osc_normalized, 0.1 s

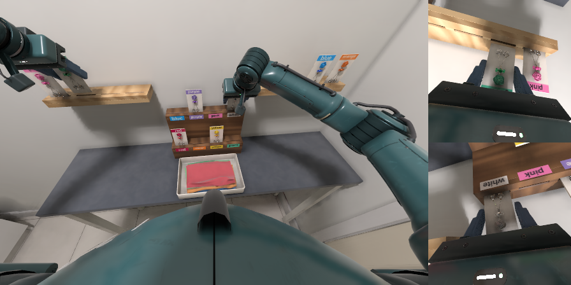R 598 -78 245, 60 7 -79, -11 99 1, 63. L 524 409 370, 66 7 -74, -11 99 -1, 55. Base. Head 0 48. Camera 108 0 541, 67 0 -74, 0 -100 0

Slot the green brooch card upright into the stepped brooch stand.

[0.000, 0.000, 0.000, 0.000, 0.000, 0.000, -0.14, 0.003, 0.003, 0.005, 0.000, 0.000, 0.000, 0.06, 0.000, 0.000, 0.000, 0.000, 0.000]
